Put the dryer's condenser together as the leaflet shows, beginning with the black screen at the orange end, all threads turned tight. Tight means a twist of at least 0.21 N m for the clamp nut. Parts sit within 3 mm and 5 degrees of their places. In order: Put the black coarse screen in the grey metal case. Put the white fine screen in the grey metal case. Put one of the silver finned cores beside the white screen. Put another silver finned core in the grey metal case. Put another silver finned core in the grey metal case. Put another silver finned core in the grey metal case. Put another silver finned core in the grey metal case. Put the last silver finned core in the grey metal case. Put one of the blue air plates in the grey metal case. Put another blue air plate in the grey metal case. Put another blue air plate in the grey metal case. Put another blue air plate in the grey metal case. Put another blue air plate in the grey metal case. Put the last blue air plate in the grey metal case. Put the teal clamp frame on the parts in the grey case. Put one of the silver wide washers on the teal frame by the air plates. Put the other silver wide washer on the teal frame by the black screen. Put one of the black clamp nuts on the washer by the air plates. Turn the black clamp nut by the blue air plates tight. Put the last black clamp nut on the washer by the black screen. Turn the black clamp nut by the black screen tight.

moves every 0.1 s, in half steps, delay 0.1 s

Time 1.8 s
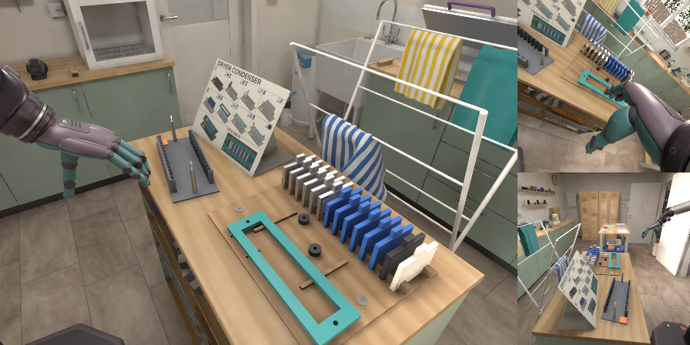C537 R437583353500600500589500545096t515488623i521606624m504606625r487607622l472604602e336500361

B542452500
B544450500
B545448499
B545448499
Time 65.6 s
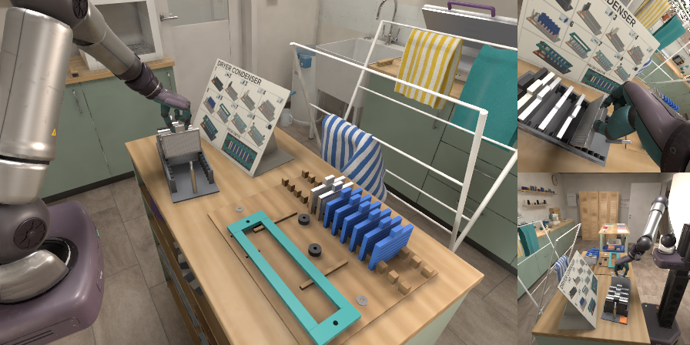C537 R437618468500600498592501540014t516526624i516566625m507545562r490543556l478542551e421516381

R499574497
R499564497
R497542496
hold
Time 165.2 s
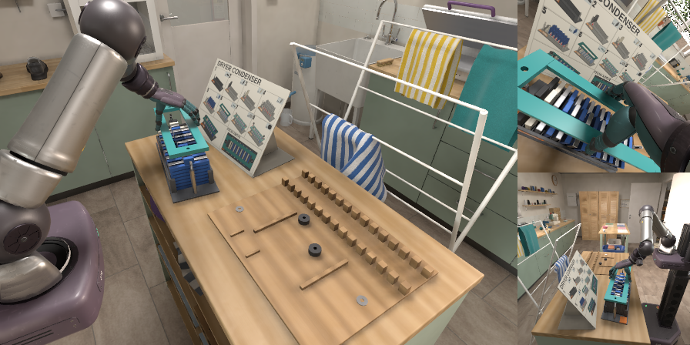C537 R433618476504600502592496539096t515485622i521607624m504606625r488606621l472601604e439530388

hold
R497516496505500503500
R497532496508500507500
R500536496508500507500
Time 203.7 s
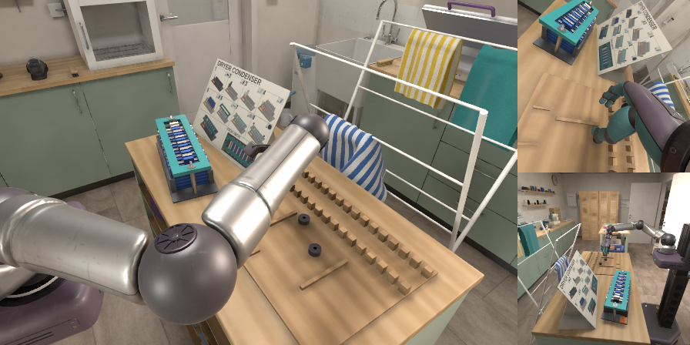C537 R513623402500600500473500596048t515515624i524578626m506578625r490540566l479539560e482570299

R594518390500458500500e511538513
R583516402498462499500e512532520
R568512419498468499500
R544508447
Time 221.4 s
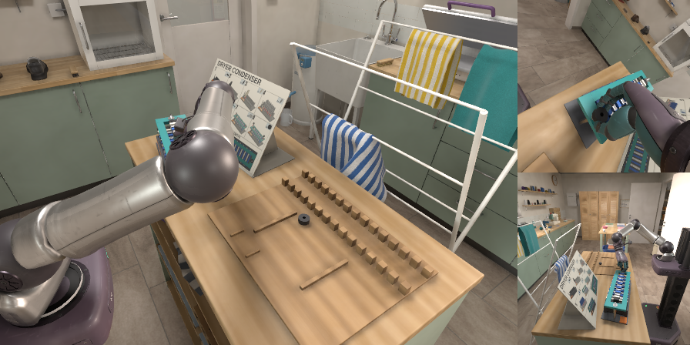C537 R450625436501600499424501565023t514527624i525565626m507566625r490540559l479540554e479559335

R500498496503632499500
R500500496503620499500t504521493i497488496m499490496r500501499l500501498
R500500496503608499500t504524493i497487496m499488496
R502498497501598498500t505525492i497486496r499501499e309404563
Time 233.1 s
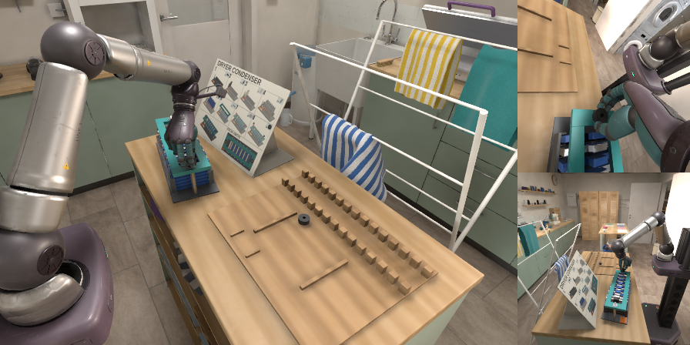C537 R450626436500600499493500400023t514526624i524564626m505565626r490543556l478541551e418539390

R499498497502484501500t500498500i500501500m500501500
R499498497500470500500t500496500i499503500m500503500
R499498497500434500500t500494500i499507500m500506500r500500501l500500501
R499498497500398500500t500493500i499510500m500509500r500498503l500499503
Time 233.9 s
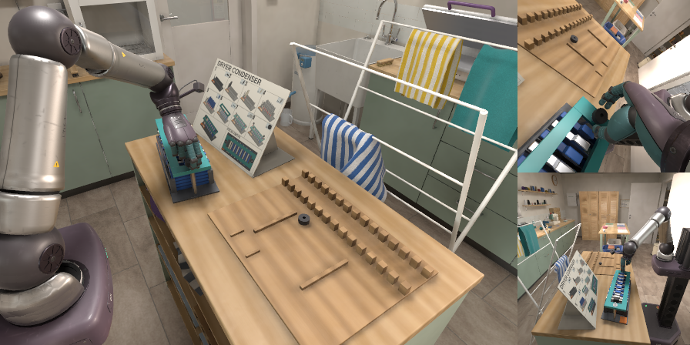C537 R450626436499600500564501423040t515519624i523574626m506574626r490541562l478539556e413532382

R499496497501350498500r500500502l500500502
R497498496499350497500r500500502
R497498496501350498500r500500502l500500502
R496498495500352500500
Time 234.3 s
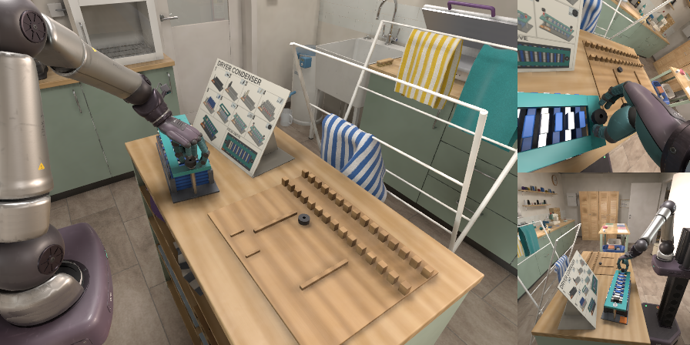C537 R451626436500600500600500493040t515519624i523574626m507574626r490540565l478539558e411523367

R496498495501366498500r500500501
R497498496501382498500
R497498496503396499500
R499498497502410501500
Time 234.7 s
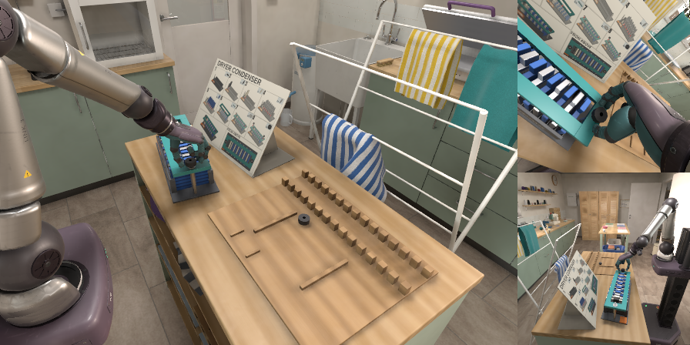C537 R450626436500600499580501560040t515519624i523574626m507574626r490541566l478539559e411519352

R503496499503422499500
R503496499503430499500
R504496500503434499500
R504496497503432499500e587514464
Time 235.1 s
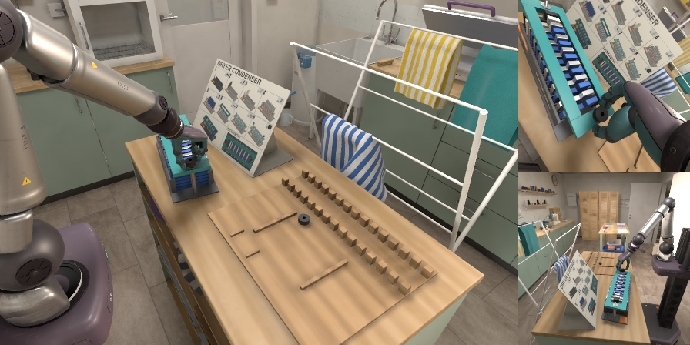C537 R450626436500600498547501588040t515519624i523574626m507574626r490541566l478539559e416518347

R503496499502426501500e606522458
R501496498503420502500
R500496500503414502500
R500494500503398502500e663576451
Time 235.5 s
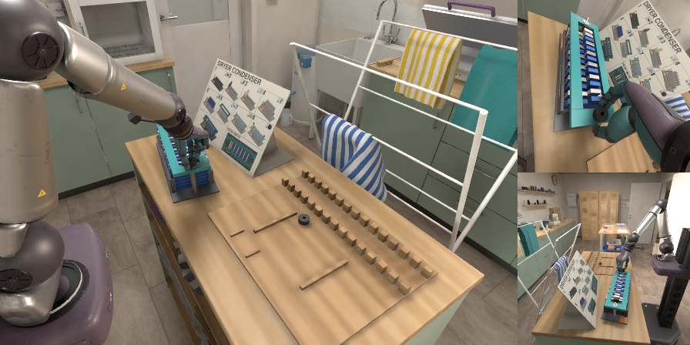C537 R450627436500600498510502599040t515519624i523574626m507574626r490541566l478539559e431521341

R500492500503378502500
R501494498503362502500
R502496497503354502500e653630522
R502498497502352501500
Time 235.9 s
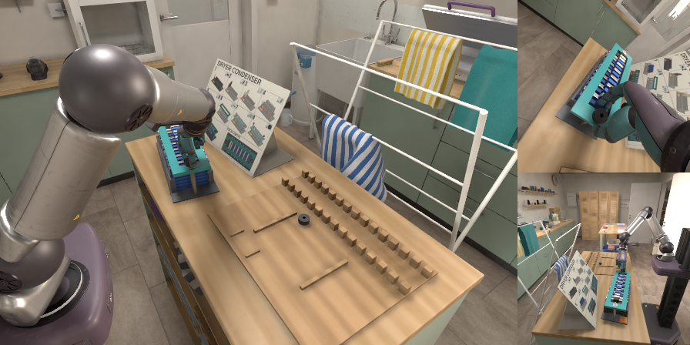C537 R450626437500600499448501586040t515519624i523574626m507574626r490541566l478539559e456534335

R500500496500350500500
R499502497500350500500
R499504497498352499500
R499504497497386501500
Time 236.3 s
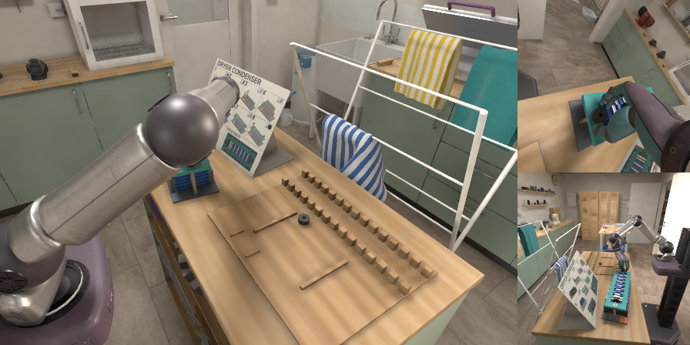C537 R450625437500600501403500523040t515519624i523574626m507574626r490541566l478539559e473552345

R499504497496430500500
hold
R498500495498488499500
hold
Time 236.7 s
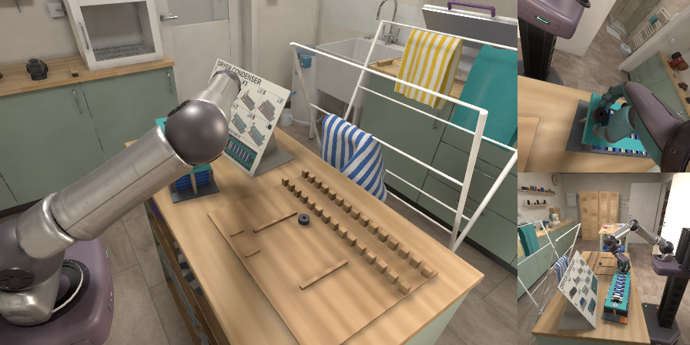C537 R450626437500600500401500483040t515519624i523574626m507574626r490541566l478539559e475560358

hold
Rt500504500i501495500m500496500
R499500497498498499500t500505500i501494500m500494500
Rt500505500i500494500m500494500
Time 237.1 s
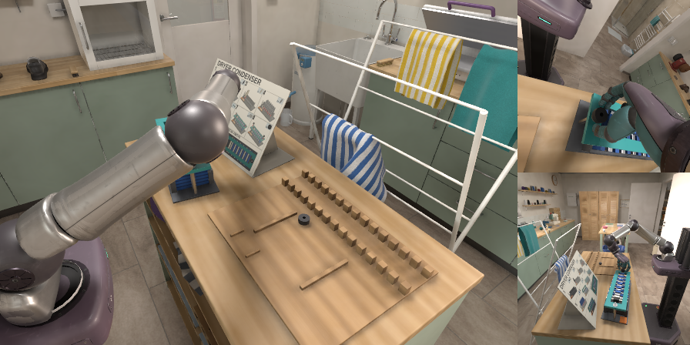C537 R450626436500600500402500482035t515521624i524571626m507572626r490541566l478539559e475560358

Rt500504500i500494500m500494500
Rt500504500i500494500m500494500
Rt500501499i500498499m500499499
Rt501510498i499494498m499495498r500500499l501500499
R499500497501508498500t502520495i498490497m499491496r500500497l501500497
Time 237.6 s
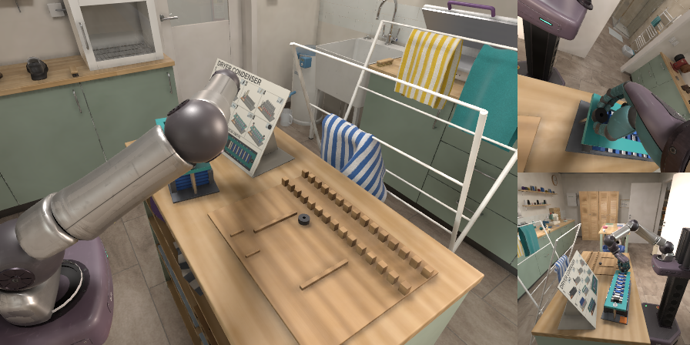C537 R450626436500600499402500481027t515524624i524566626m507567626r490541566l478539559e475561359

R499498497501546498500t502525492i498486496m499488495
R499498497501588498500r500500497l501500497
R499498497502624501500t502525492i498485496m500487495r500500497
R499498497502642501500l501501498
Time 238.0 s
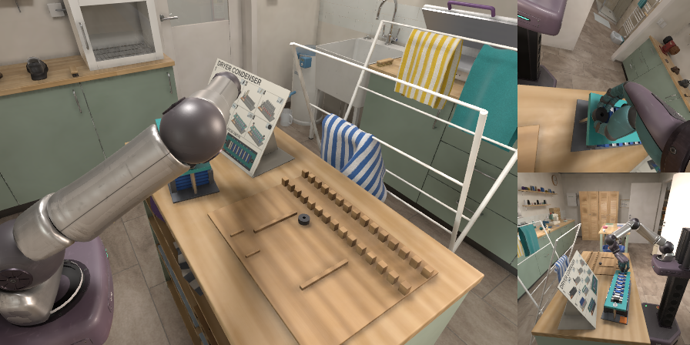C537 R450626436501600499400501508024t515527624i524565626m506566625r490540562l479539556e475558354

R501498498502648501500r500500497l500500498
R501498498502650501500
R502498497503652499500t504525491r500501497l500500498
R502500497503648499500
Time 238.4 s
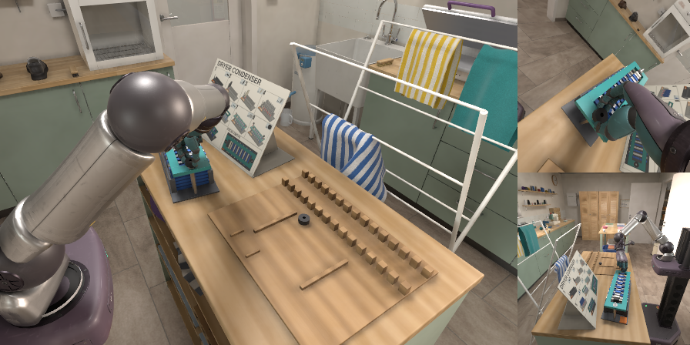C537 R450626436500600499435501576024t514526624i525564626m507566625r490540559l479539553e466543338

R502500497503626499500
R502500497503602499500r500501498l500501499
R503500495503584499500
R503500495501574498500
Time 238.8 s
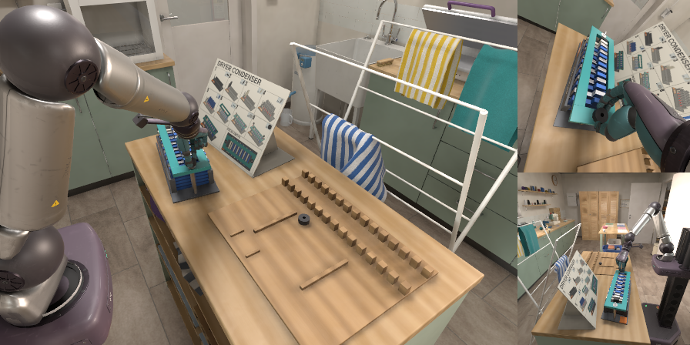C537 R450626436499600499497501600024t514526624i525564626m507566625r490542557l479540552e442525338

R503498495501566498500
R502498497501560498500t505525492r499501499l500501500
R502498497501556498500
R500498496498552499500
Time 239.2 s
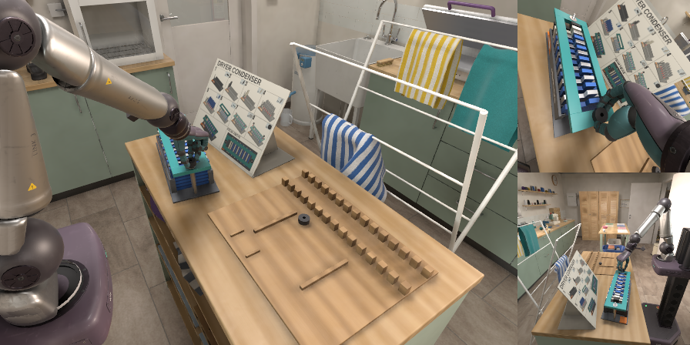C537 R450626436500600500533500595024t515526624i525565626m507566625r490542556l478541551e423519344

R500498496498552499500
R500498496498552499500
R500498496499562497500e451502525
R500500496499572497500
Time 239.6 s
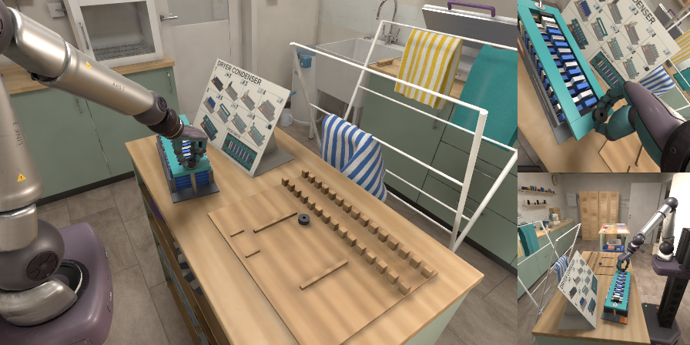C537 R450626436499600500558501582024t516527624i525565626m507566625r489543556l478541551e412518349

R500498496499582497500
R502498497499594497500
R502498497499614497500
R502498497499632497500
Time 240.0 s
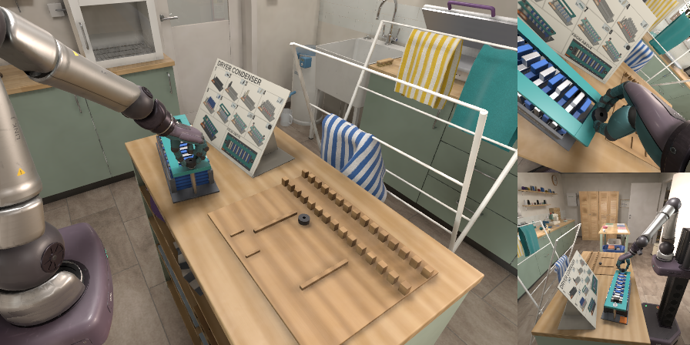C537 R450626436499600500587501549024t516526624i525565626m507565625r489543556l478541551e406518353

R500498496499644497500t501519494i497489496m499492497l500501500
R500498496499650497500t501521494i497489496m499492497
R498498495498650499500t502524493i497488496m500491497
R498498495498650499500t503527491i498487496m500490496
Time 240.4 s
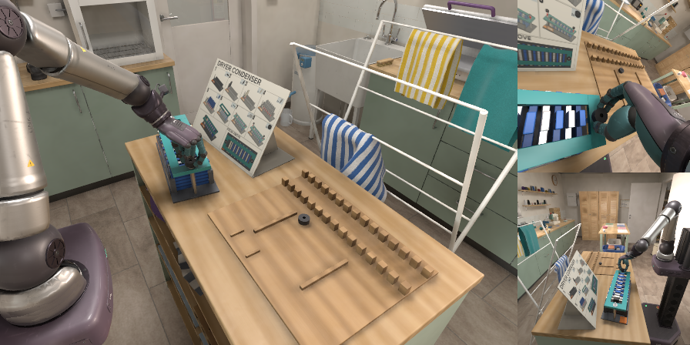C537 R450626436500600501597500475024t516525624i524564625m506565625r489543556l478542551e403523367

R497498496498650499500t503528491
R497500496499652502500
R497500496499652502500
R497498496499630502500
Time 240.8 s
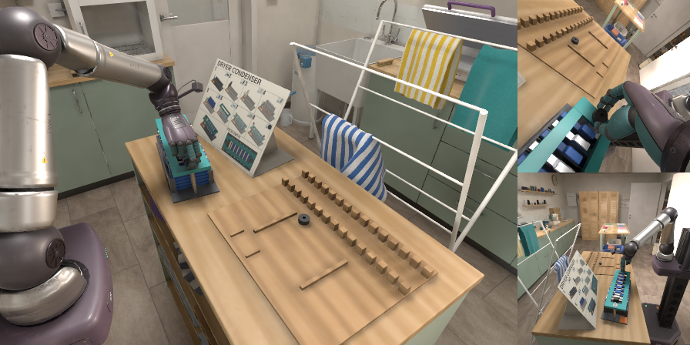C537 R450626436501600501548500413024t514525624i524563625m506565625r489543556l478542551e403533384

R497498498499586502500
R497498498499546502500
hold
hold
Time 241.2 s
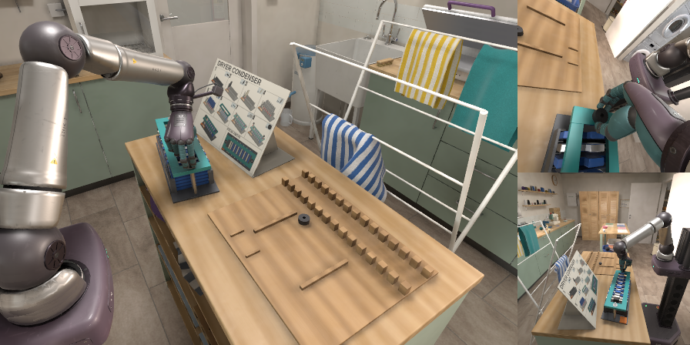C537 R450626436501600500504500400023t512526624i524563625m506565625r489543556l478542551e408539392

Rt507527491m500489495
hold
R499498497501498503500t504515496i498493498m500494498
R499498497501494503500t500501500i500499500m499499500
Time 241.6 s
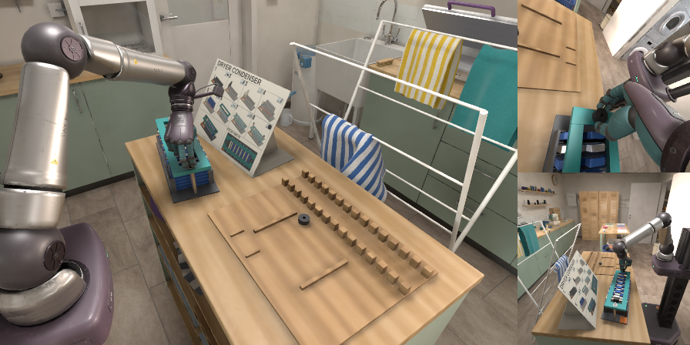C537 R450626436501600500502499400024t513526624i524563626m507565625r489543556l478542551e408540392

R499498497502488501500t499498500i500502500m499502500
R499498497502478501500t500497500i500504500m500504500
R499498497500460500500t501493500i500510500m500508500r500499502l500499501
R499498497500434500500t502494500i499509500r500499504l500499502
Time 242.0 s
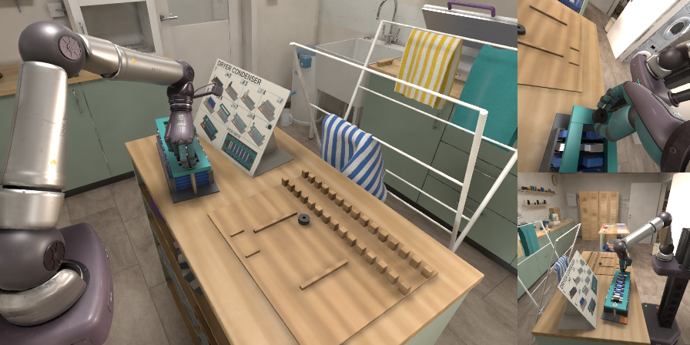C537 R450626436500600500509500400031t513522624i524567626m506569625r489543556l478542551e408539392

R499500497500410500500t502498500i499505500m500504500l501498505
R499498497500394500500r501499506l501499503
R497498496500388500500l501499505
R497498496500386500500t500501500r500501503l501499504
